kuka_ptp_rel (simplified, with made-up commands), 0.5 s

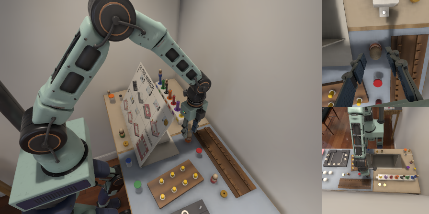R joints -4 37 -5 102 4 41 -105, 529 7 76, 0 0 -100, 98 21 0, 47. Torso joints 340. Base. Camera 226 -401 714, 26 67 -70, 93 -37 0

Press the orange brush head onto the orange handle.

PTP_REL {A1 0.72, A2 5.33, A3 0.88, A4 0.03, A5 0.23, A6 -5.40, A7 -0.23}
